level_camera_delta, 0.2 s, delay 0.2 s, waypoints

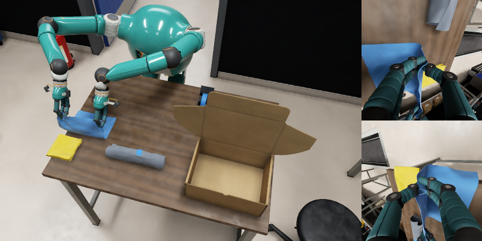R -557 1094 842, -12 87 -47, 22 48 85, 0, tips 0 -4 145, 12 1 145, -12 5 148. L -369 1095 794, -18 87 -45, -20 -48 -85, 0, tips 0 4 145, 12 0 146, -12 -4 147. Base. Camera 1184, 1 80 60, 100 -1 0

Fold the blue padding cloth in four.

R505521528488500504500t500525484i500483490m500474485 L507520528493499502500t500475484i500519489m500522487 B500500500
